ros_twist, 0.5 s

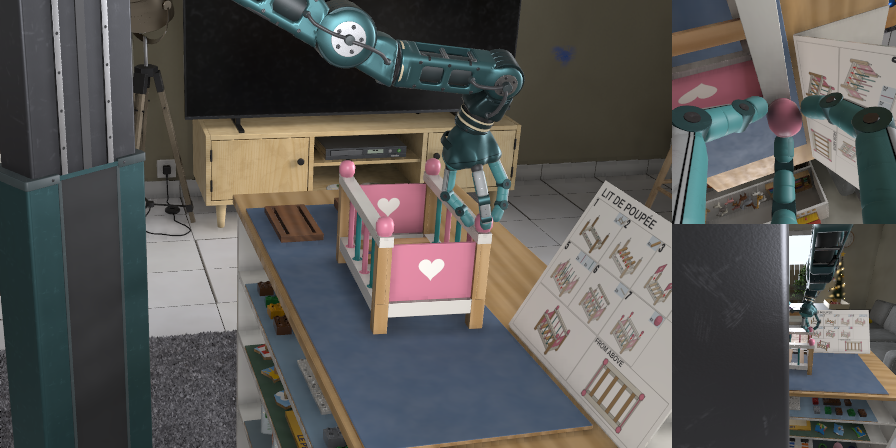R 416 432 210, 27 6 -96, 94 20 28, 33, tips 0 -25 152, 22 13 152, -21 12 152. Base. Camera 1214 -927 795, -59 72 -36, 76 65 4

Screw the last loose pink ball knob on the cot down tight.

twist: {linear: {x: 0.000, y: -0.001, z: 0.001}, angular: {x: 0.02, y: 0.00, z: 2.13}}
gripper: {position: 0.037}
thumb: {thumb_x: 0.000, thumb_y: -0.004, thumb_z: 0.002}
index: {index_x: 0.000, index_y: 0.000, index_z: 0.000}
middle: {middle_x: -0.003, middle_y: 0.002, middle_z: 0.002}
cmd_vel: {linear: {x: 0.000, y: 0.000}, angular: {z: 0.000}}
